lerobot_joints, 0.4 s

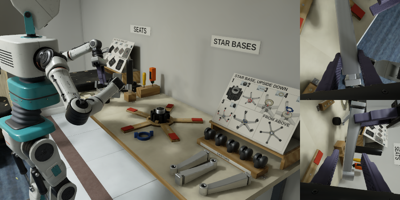R joints -29 59 19 128 -73 37 -132, 426 -217 249, 60 73 -33, 30 17 94, 50. L joints 68 8 -58 85 82 -94 -167, 439 -83 232, -14 -42 -90, -81 -47 35, 37. Torso joints 391. Base. Camera -480 -1299 692, 70 62 -35, 67 -74 1
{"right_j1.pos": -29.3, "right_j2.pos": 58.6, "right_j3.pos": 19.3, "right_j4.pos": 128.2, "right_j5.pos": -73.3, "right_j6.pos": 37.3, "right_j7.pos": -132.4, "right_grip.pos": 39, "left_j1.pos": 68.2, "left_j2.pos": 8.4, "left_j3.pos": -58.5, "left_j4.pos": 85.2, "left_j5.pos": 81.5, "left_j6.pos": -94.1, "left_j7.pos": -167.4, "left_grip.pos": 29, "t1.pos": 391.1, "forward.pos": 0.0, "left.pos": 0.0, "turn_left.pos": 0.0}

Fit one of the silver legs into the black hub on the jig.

{"right_j1.pos": -29.4, "right_j2.pos": 58.5, "right_j3.pos": 19.5, "right_j4.pos": 128.2, "right_j5.pos": -73.2, "right_j6.pos": 37.5, "right_j7.pos": -132.6, "right_grip.pos": 39, "left_j1.pos": 68.2, "left_j2.pos": 8.3, "left_j3.pos": -58.4, "left_j4.pos": 85.3, "left_j5.pos": 81.5, "left_j6.pos": -94.0, "left_j7.pos": -167.4, "left_grip.pos": 21, "t1.pos": 391.1, "forward.pos": 0.0, "left.pos": 0.0, "turn_left.pos": -8.3}
